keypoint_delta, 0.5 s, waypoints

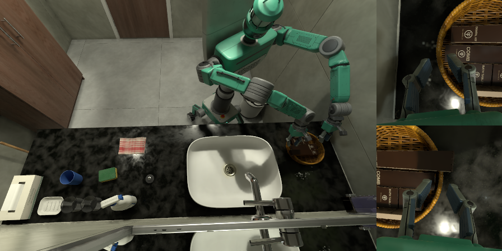R 638 966 342, 11 89 -43, -99 14 3, 29. L 839 967 371, 10 88 -46, -95 -6 -31, 29. Base. Camera 1845, 1 90 43, 100 -1 0

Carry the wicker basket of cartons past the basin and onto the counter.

R501534496500500500500500499 L500534496501501500501500500 B500500500
